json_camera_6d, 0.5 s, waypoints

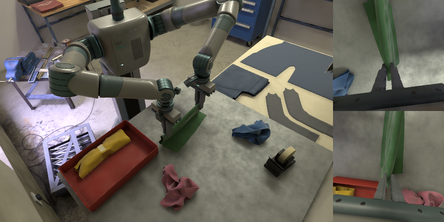R 4 98 976, 5 67 74, 71 50 -50, 12. L 166 -26 1079, 5 68 73, -71 -49 51, 13. Base. Camera 887, -5 -68 -73
{"right": {"position": [0.004, 0.098, 0.976], "rotation": [0.705, -0.546, 0.452, 0.708, 0.497, -0.503], "gripper": 0.012}, "left": {"position": [0.166, -0.026, 1.079], "rotation": [-0.704, 0.546, -0.453, -0.708, -0.494, 0.505], "gripper": 0.013}, "base": [0.000, 0.000, 0.000]}

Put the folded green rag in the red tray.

{"right": {"position": [0.004, 0.116, 0.999], "rotation": [0.706, -0.546, 0.451, 0.707, 0.495, -0.506], "gripper": 0.009}, "left": {"position": [0.167, -0.008, 1.102], "rotation": [-0.704, 0.545, -0.455, -0.708, -0.493, 0.506], "gripper": 0.008}, "base": [0.000, 0.000, 0.000]}
